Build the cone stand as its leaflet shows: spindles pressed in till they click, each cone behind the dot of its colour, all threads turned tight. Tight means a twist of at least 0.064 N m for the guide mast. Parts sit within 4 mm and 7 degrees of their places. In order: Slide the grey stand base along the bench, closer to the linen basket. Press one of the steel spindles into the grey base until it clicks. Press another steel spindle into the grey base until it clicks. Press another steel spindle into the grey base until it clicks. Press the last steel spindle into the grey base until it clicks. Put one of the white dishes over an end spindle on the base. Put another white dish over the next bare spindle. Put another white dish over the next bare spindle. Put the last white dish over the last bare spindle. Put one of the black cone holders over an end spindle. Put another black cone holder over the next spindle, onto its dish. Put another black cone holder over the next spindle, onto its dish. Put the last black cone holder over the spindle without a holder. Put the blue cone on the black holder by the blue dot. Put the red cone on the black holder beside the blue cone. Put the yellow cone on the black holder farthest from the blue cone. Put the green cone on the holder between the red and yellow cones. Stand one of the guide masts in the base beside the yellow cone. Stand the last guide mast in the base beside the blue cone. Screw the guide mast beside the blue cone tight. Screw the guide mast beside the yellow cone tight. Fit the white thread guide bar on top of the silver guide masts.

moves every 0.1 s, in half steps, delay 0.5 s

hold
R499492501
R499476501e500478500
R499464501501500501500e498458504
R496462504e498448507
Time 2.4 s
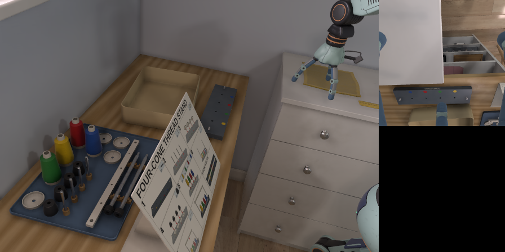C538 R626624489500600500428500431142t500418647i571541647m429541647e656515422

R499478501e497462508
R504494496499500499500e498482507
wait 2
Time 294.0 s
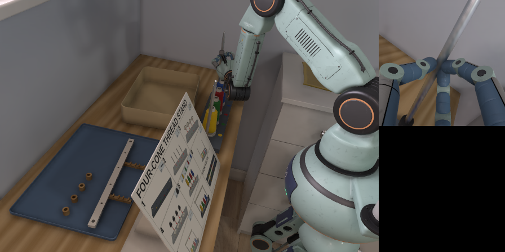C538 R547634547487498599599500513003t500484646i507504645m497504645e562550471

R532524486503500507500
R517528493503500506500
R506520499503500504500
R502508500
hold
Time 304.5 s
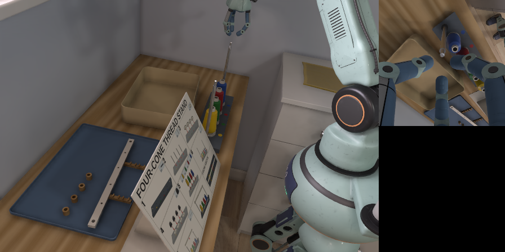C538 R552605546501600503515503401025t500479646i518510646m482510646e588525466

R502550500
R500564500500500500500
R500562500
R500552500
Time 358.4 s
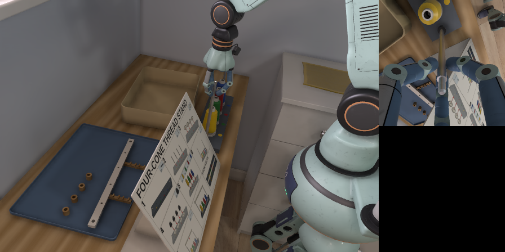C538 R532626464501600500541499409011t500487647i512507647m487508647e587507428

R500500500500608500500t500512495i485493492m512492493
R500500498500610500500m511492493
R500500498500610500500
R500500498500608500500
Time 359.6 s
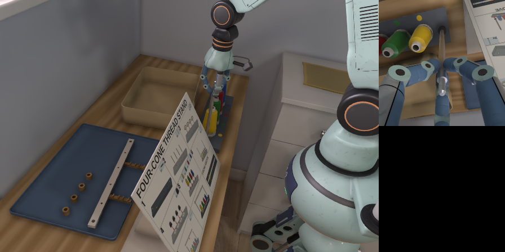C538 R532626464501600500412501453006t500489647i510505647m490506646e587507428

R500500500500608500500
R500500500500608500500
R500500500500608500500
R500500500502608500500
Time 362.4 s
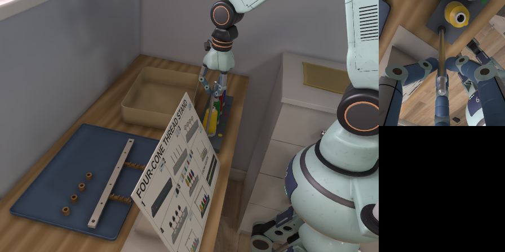C538 R532626464501600500600499498013t500486647i513507647m488508646e587507428

R500500500500392500500
R500500500500392500500
R500500500500390500500
R500500500500390500500
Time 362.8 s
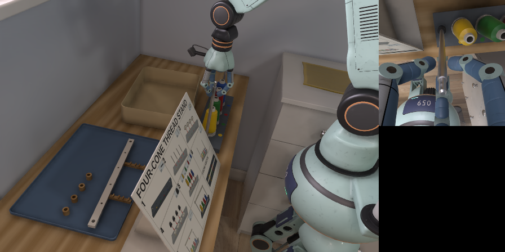C538 R532626464501600500570500572019t500482647i515509646m485509646e587507428

R500500500500392500500
R500500500500392500500
R500500500500392500500
R500500500500392498500
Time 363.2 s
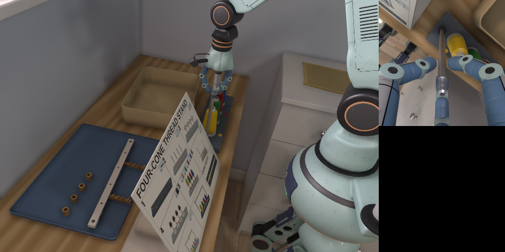C538 R532626464501600500494500600018t500483646i515509646m485509646e587507428

R500500500500390498500
R500502500500392500500
R500500500500392500500
R500500500500392500500
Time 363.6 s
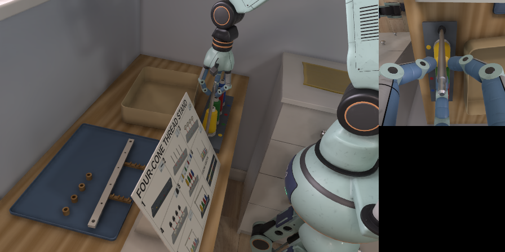C538 R532626464500600500422500563018t500483646i515509646m485509646e587507428

R500500500500392500500
R500500500500390500500
R500500500500392500500
R500500500500392500500
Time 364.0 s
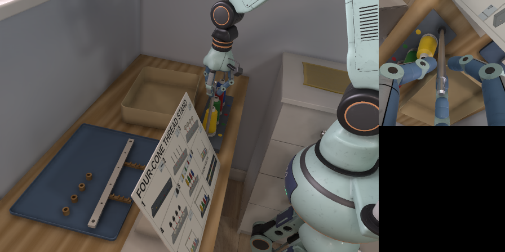C538 R532626464501600500401501486018t500483646i515509646m485509646e587507428

R500500500500392500500
R500500500500392500500t500504500i497498500m504498500
R500500500500392500500
R500500500500400500500t500504500i497498500m504498500
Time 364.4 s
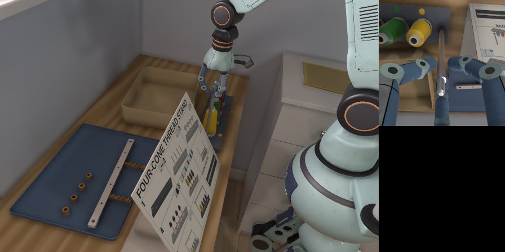C538 R532626464500600500443500418018t500483646i515509646m485509646e587507428

R500500500500438500500t500505500i496498500m504497500
R500500500500486500500t500499500m504497500
R500500500500544500500t500499500i496498500m504497500
R500500500500588500500t500504498i497498498m503498498
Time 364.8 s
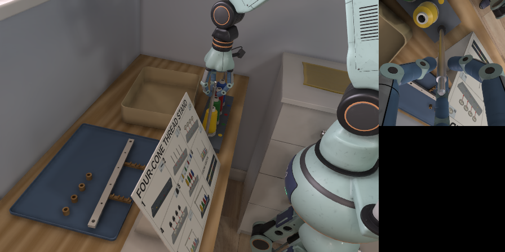C538 R532626464500600499522499402017t500484646i515509646m486509646e587507428

R500500500502604500500t500509496i493496495m507496495
R500502500502608500500t500512495i489494493m511492492
R500500500500608500500t500511495
R500500500500608500500m509491493
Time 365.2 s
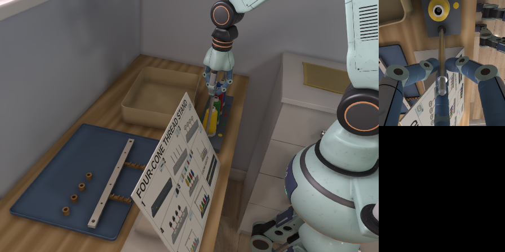C538 R532626464501600499563499422009t500488647i511507647m490506647e587507428

R500500500500610500500i489495494m509490493
R500500500500610500500
R500500500500608500500
R500500500500608500500
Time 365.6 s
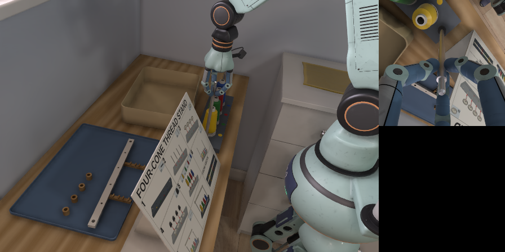C538 R532626464501600500495500400007t500488646i511505646m492507646e587507428

R500500500500608500500
R500500498500608502500
R500500498500608502500
R500500500500610500500m508489493
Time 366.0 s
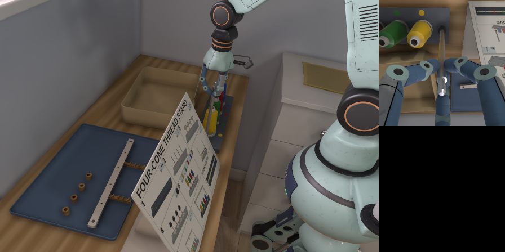C538 R532626464501600500424501435007t500488646i511505646m492507646e587507428

R500500500500608500500
R500500498500608500500
R500500498500608500500
R500500500500608502500
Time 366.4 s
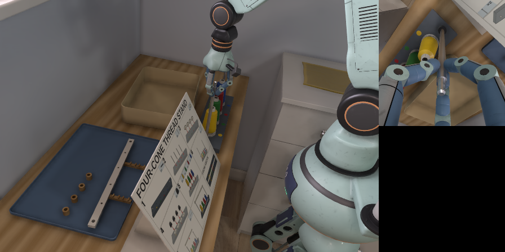C538 R532626464501600500401501512006t500488646i510505646m491507646e587507428

R500500500500608502500
R500500500500610500500
R500500500500608500500
R500500498500606500500
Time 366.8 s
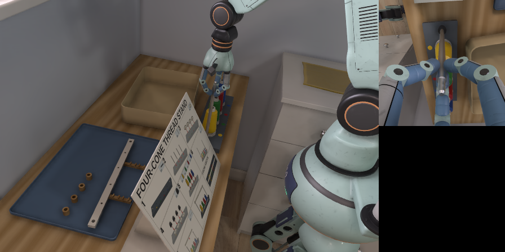C538 R532626464501600500442501581007t500489646i510506646m491507646e587507428

R500500498500608500500
R500500500500608500500i489495494m509488493
R500500500500608500500
R500500500502608500500
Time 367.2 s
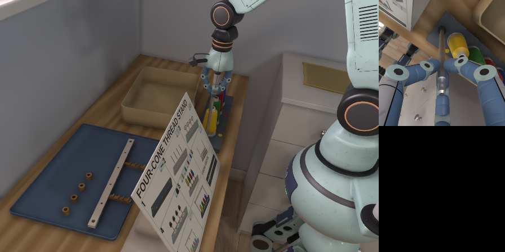C538 R532626464501600500520500598007t500489646i510506646m491507646e587507428

R500500500502608500500
R500500500500600500500m510491493
R500500500500562500500
R500500500500522500500
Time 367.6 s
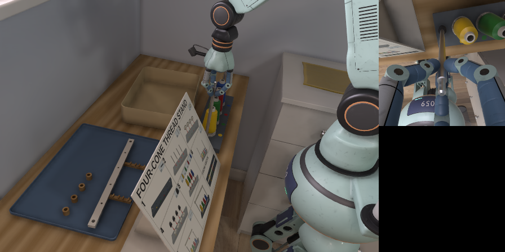C538 R532626464501600499585500552006t500489646i510506646m490505646e587507428

hold
Rm510492494
Rt500507496i492496495m508494495
Rt500502499i497498499m503498499
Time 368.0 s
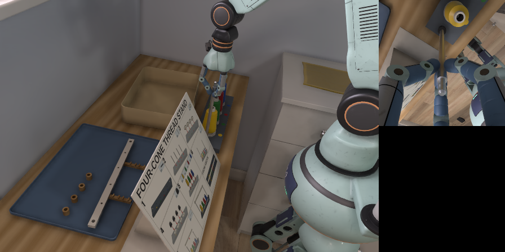C538 R532626464500600500597500475006t500489646i510506646m490504646e587507428

R500500500500494500500t500499500i501501500m499500500
R500500500500460500500t500497500i503502500m497501500
R500500500500420500500t500497500m497502500
R500500500500402500500i502501500
R500500500500400500500t500498500i501500500
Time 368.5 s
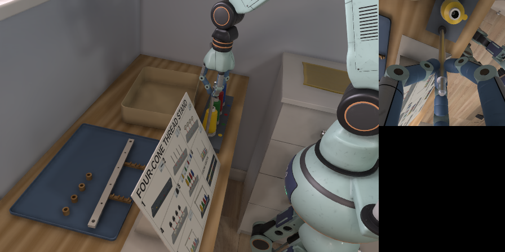C538 R532626464500600500594500466007t500489646i510506646m490504646e587507428

R500500500500400500500t500498500i501500500m499501500
R500500500500398500500m499502500
R500500500500400500500
R500500500500400500500i501501501
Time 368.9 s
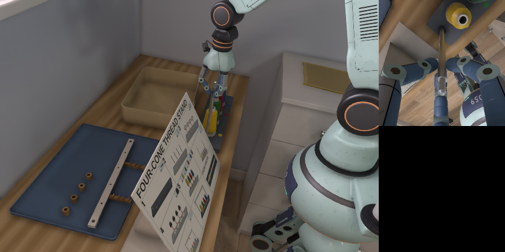C538 R532626464500600500600500506013t500485647i513508646m487506646e587507428

R500500500500400500500
R500500500500400500500
R500500500500400500500
R500500500500400500500
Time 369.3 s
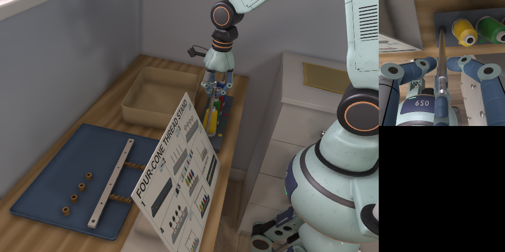C538 R532626464501600500568500573016t500483647i514508646m486507646e587507428

R500500500500400500500
R500500500500400500500
R500500500500400498500
R500500500500400498500
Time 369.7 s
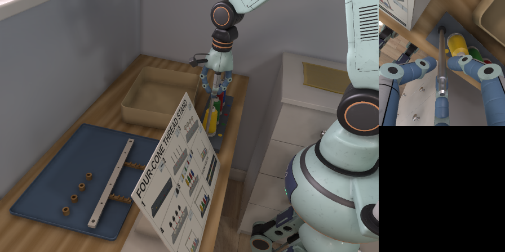C538 R532626464501600500498500600017t500483647i515509647m486508646e587507428

R500500500500398500500
R500500500500400500500
R500500500500400500500
R500500500500398500500
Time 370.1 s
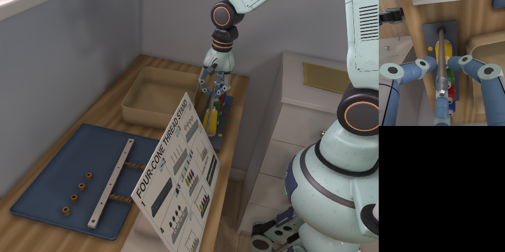C538 R532626464500600500430500571017t500483647i515509647m486508646e587507428

R500500500500400500500
R500500500500400500500t500505500i495497500m504498500
R500500500500400500500
R500500500500406500500t500505500m504498500
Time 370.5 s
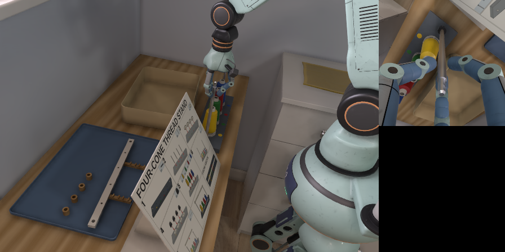C538 R532626464501600500400501503017t500483647i515509647m486508646e587507428

R500500500500442500500t500501500i495497500m504497500
R500500500500488500500i497498500m502499500
R500502500500542500500t500504498i495497497m505497498
R500502500500586500500t500509496i491494494m509495495
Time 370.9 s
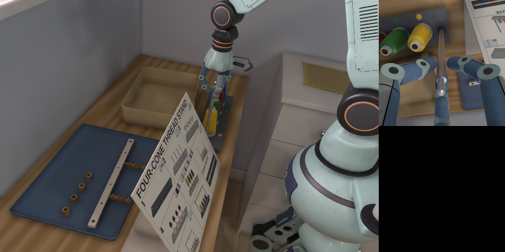C538 R532626464500600500426500433014t500485647i513508647m487508647e587507428

R500502500500602500500t500511494i487493491m512493492
R500500500500606500500
R500500500500606500500t500510495
R500500500500604500500i488494493m511492493
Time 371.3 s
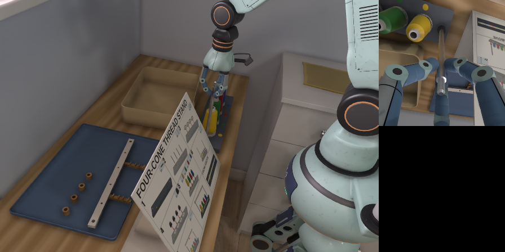C538 R532626464500600500448500415009t500486647i510506648m489506647e587507428

R500498500500604500500
R500500500500604500500
R500500500500604500500
R500498500500606500500
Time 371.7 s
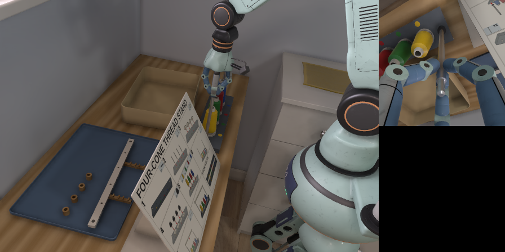C538 R532626464500600500403500475006t500488646i509505646m490506646e587507428

R500500500500606500500
R500500500500598500500
R500498500500562500500
hold
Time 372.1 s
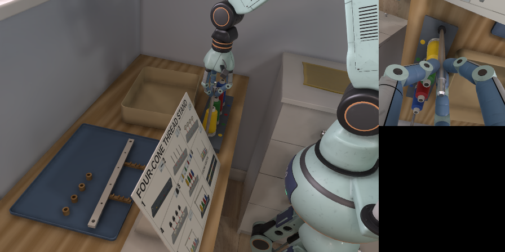C538 R532627464501600500414500550006t500488646i509505646m490506646e587507428

hold
R502500500500500502500
Rt500509496i487495493m510491493
hold
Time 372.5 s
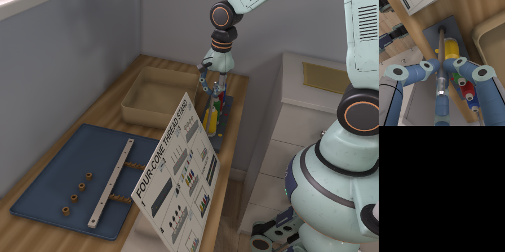C538 R532627464501600500470500595006t500488646i509505646m490506646e587508428

hold
hold
R500500500500518500500t500514492i482490487m517488487
R500500500500536500500t500520488i476486481m524485481
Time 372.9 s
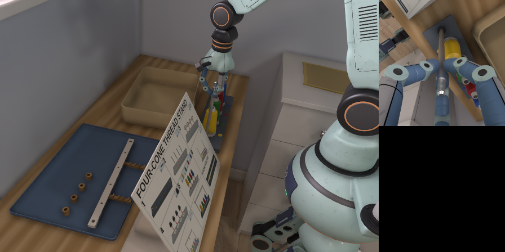C538 R532627464500600500474500597006t500488646i509505646m490506646e587507428

R500498500500544500500i475486481
R500498500500544500500
R500498500500544500500
R502498500500544500500
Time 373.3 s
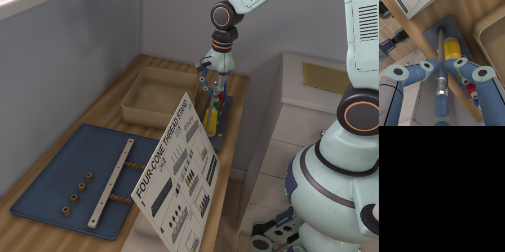C538 R532627464500600500475500597006t500489646i509506646m490506646e587507428

R502498500500542500500
R500498498500542500500
R500498498500544500500
R500498500500544500500
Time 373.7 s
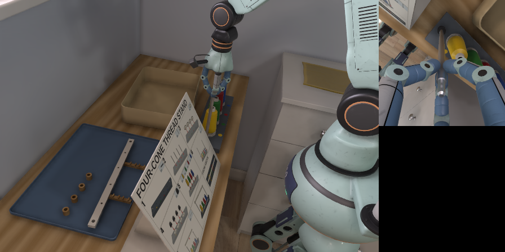C538 R532627464501600500508500600005t500489646i508506646m490505646e587508428

R500498500500544500500
R500498498500544500500t500517490i477490484m520484484
R500498498500544500500t500513493i481493489m514485489
R500498500500542500500t500514492i479493487m515483487
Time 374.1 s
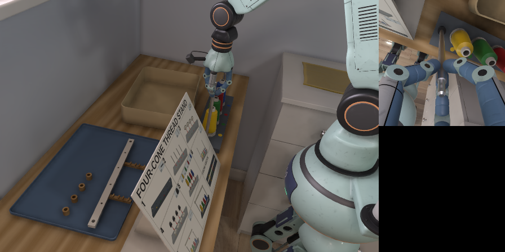C538 R532627464501600500540500592005t500489646i509505646m491506646e587508428

R500498500500542500500t500516490i476492484m517482485
R500498500500544500500t500517490i474492483m518481484
R500498500500544500500t500519489i472491481m520480482
R500498500500542500500m519479482
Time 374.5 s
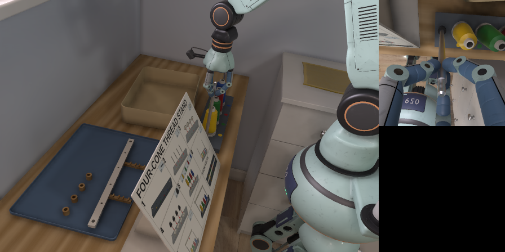C538 R532627464501600500568500573005t500489646i510504646m492508645e587508428

R500498500500532500500i471492481m518478482
R500498500500520500500i471493481
R500498498500514500500t500517490i474496484m515478484
R500498498502514500500t500518489i473496483m516476483
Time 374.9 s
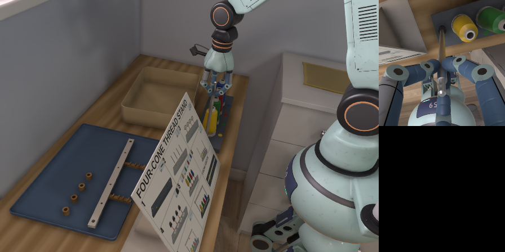C538 R532627464501600499588500548005t500489646i511503646m493508645e587508428

R500498498500514500500t501519488i471496481m517475481
R500498498500514500500
R500500500500496500500i471497481m516474481
hold
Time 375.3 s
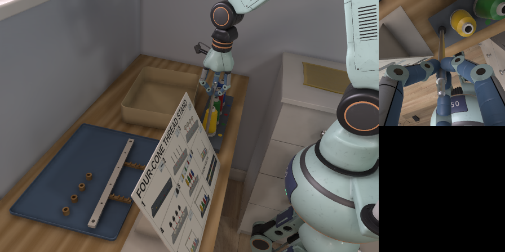C538 R532627465500600499596500528005t500489646i510501646m493509645e587508428

Rt501519489i471498482m516473481
hold
hold
R500500498500512500500t501519488i471499482m516472480
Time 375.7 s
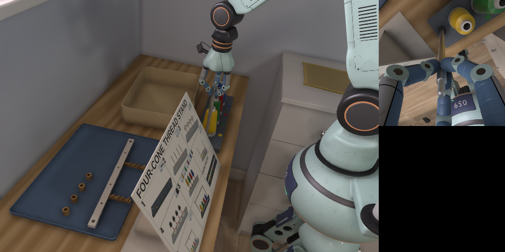C538 R532627465500600500598500519005t500490646i510501646m493509645e587508428

R500500498500522500500
R500500498500516500500t501519488i471500482m515471480
Rt501519488
Rt501519489i471501483
Rt501519489
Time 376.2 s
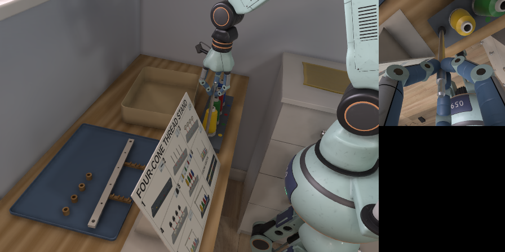C538 R532627465500600500598500522004t500489646i509502645m493509645e587508428

Rt501515492i477498487m514478485
Rt500505498i492499497m505493497
Rt500499500i501500500m499500500
Rt500497500i503502500m497501500
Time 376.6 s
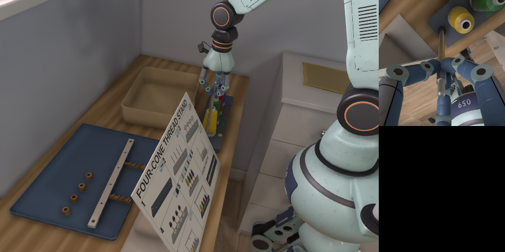C538 R532627465500600500599500513004t500490645i509502645m493509645e587508428

Rt500495500i504503500m495502500
Rt500492500i506507500m491501500
Rt500494500i506509500m492500500
Ri504506501m495499501
R500496500
R500480500i500500501
R500458500t500493501i505503500m494503500
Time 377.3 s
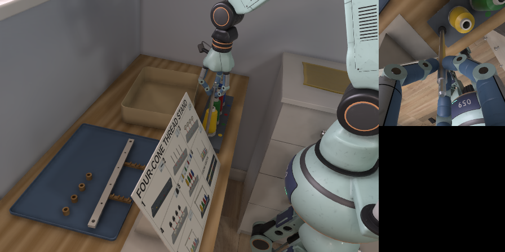C538 R532627464500600500599500513011t500486646i513503646m490511646e587508428

R500438502t500486501i511507500m488507500
R495426505500496500500
R480442514500488500500
R462468526500482498500m496502500
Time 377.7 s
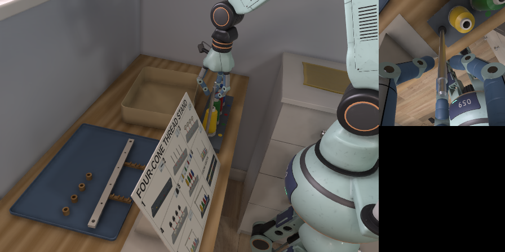C538 R532627464500600500599500513024t500481646i518510647m483510646e587507428

R440500536500472498500
R424526539500462500500
R420542530500452500500
R422550517500446502500
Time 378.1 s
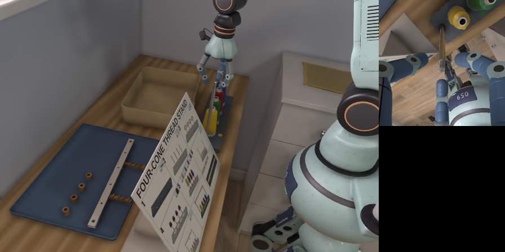C538 R532614465500600500599500514044t500469647i526515647m474515647e593505425

R425552502500442502500
R429552491500440502500
R431552481500438502500
R436548472500436502500
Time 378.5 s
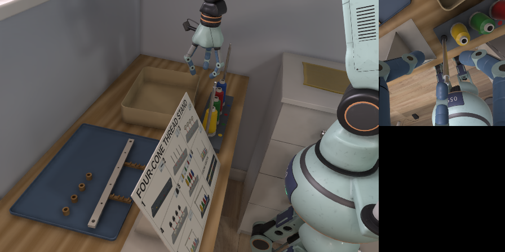C538 R520613472501600500594499535051t500467647i529517647m471517647e584509430

R440546465500432502500
R443544460500432502500
R447542455500434502500
R449538449500434502500
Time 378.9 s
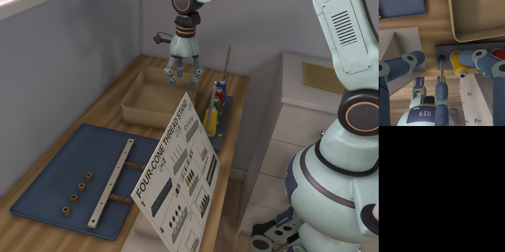C538 R503623473501600500571499571051t500467647i529517647m471517647e569519436

R451538444498432502500
R452536442498432502500
R456534439500432502500
R457534437500434500500
